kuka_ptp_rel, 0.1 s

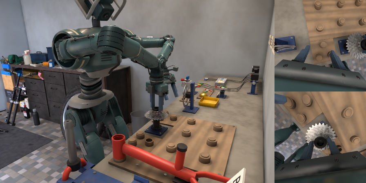R joints 100 15 -115 104 -85 66 18, 386 -17 121, -1 1 -100, 93 -37 -1, 47. L joints 91 56 -115 135 -134 60 70, 392 160 122, 43 -18 -88, -38 -92 0, 69. Torso joints 438. Base. Camera 777 -834 469, -50 82 -28, 86 51 -3

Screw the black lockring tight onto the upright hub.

R: GRIP(24.9)
